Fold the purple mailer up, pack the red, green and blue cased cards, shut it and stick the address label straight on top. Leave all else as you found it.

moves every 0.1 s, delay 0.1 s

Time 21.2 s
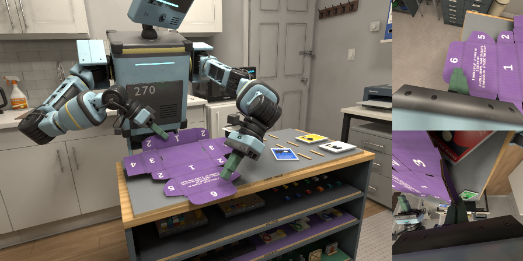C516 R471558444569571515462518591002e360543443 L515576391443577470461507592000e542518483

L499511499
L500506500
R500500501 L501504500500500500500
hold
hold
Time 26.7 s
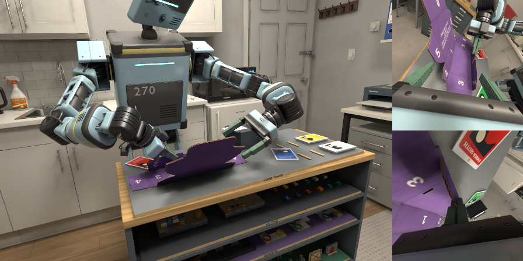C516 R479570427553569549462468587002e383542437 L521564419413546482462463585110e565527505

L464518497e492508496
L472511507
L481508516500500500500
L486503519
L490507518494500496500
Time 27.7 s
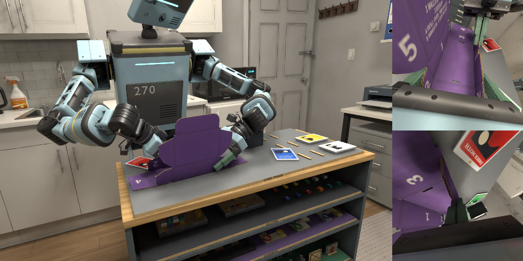C516 R478570428556572541461480590002e380543438 L505578428421554470459491591110e569533516

R499499503489500494500e484500502 L499507501494500496500
R499499503491500495500 L500504500
R498499501
R497498499
R491489494500500500500 L501503499501500499497
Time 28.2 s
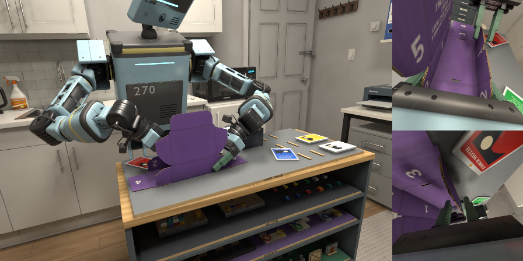C516 R477569429562573529460497592029e373543439 L504580428424555465459500591105e570534518

R483479491
R481469488
R484464487499500499520
R491457485498500498500 L501502499500500500500
R496451484498499497500
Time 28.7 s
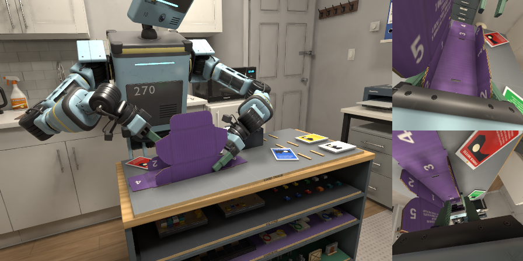C516 R469552423563573528460500592046e367536436 L504580428424556466459500591105e570534518

R499447484498499497500
R501448483497499497500
R508457476
R517468468498499498500
R521482468
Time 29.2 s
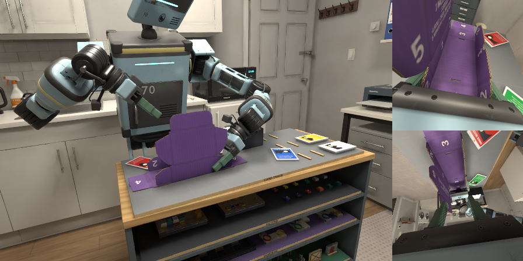C516 R471528411566571526458506591049e375524429 L504580428424556466459500591105e570534518

R520494472
R513500483
hold
hold
R500501500
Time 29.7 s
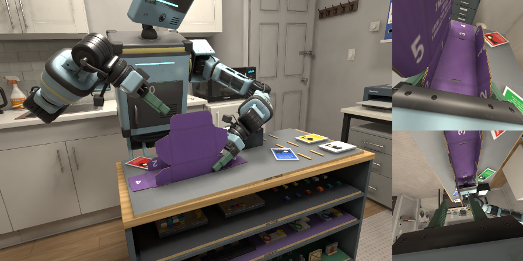C516 R477526404566571525458506591049e383521427 L504580428424556466459500591105e570534518

hold
hold
R500501499
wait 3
R508511505499500499478
R515520509498500499468
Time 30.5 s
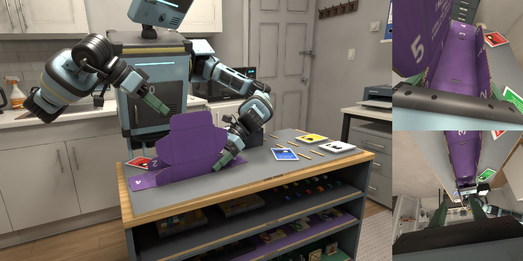C516 R478528404566571525459507591049e383522427 L504580428424556466459500591105e570534518

R517522509
R515516506499500499466
R510512504
R506506502500500500500
R504506502
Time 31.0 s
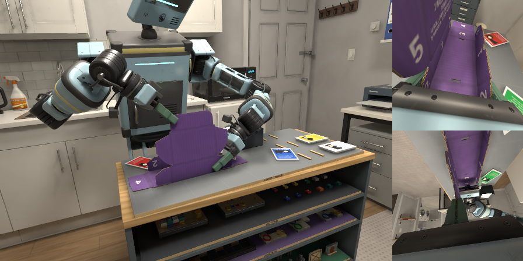C516 R484535407567570523459509591002e385526429 L504580428424556466459500591105e570534518

R504506501
R506506497497499499500
R509506491494499497500e502499499
R515509480494499497500
R520513471494500497500
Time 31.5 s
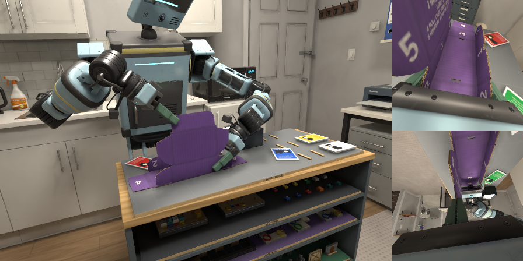C516 R486535402570569519459517590002e387525428 L504580428425556465458500591106e570534518

R519519472487500494500
R516523479478500490500
R512527485473499487500
R511529488472499487500
R509529491471500486500
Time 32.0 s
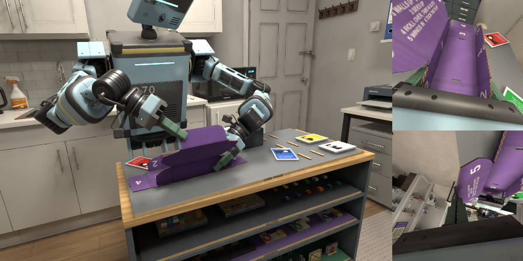C516 R492545390581558493466557575002e384534432 L504580428425556465458500591106e570534518

R507529494470500485500
R506528496470499485500e484530521 L500502500
R504524497476499488500
R502505500496500498500
R500486503516501509522
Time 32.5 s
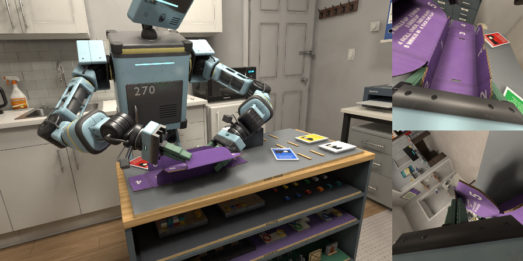C516 R493555388590535474479586546002e378546440 L504580428425556465457500591106e570534518

R499475507524500513500
R497476509524500513500
R492478508520501510500
R487479507514501507516 L500502500
R473478505509500504500
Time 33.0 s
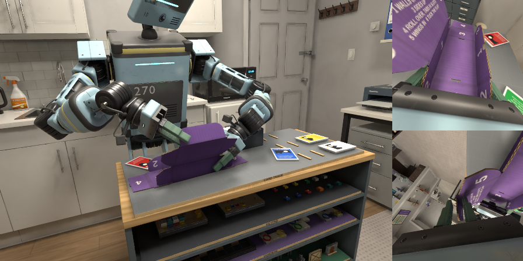C516 R490543392582557492466558574038e382535433 L504580428424556466458500591105e570534518

R460478503506499501540
R455498504511496500540e465498504
R457522506519493499540
R460536507523492499540
R461540507524492500527
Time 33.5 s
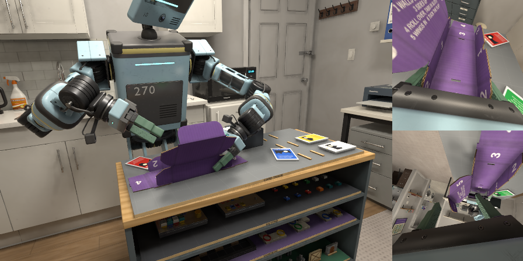C516 R468546395581556514460537584097e367536436 L504580428424556466459500591105e570534518

R462541507524492502500
R463539507524492503500
R469533506520492503500
R476525504515494503500
R486515502508497502500
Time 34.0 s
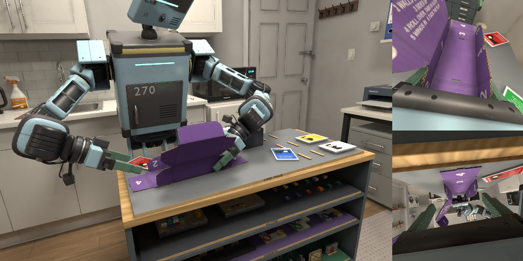C516 R452564399577548543449505586109e366540439 L504580428424556466459500591105e570534518

R495506501503499501500
hold
hold
Le501496498
Le503491496
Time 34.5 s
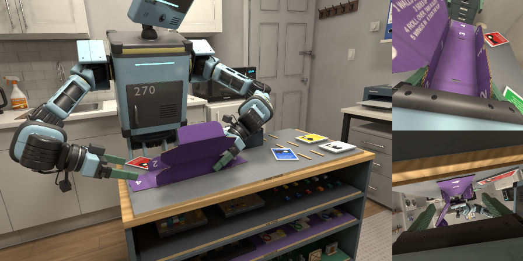C516 R449566399575547547447500585109e367540439 L504580428424556466459500591105e570533518

Le504486494
L500502500e504484493
Le504484493
Le503485492
Le502488493
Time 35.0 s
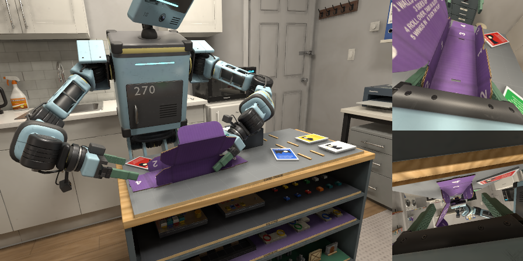C516 R449566399575547546447500585109e367540439 L504580428424555465458500591105e572527516

hold
hold
hold
R516510510 L500502500501501500493
R531520519500499501500
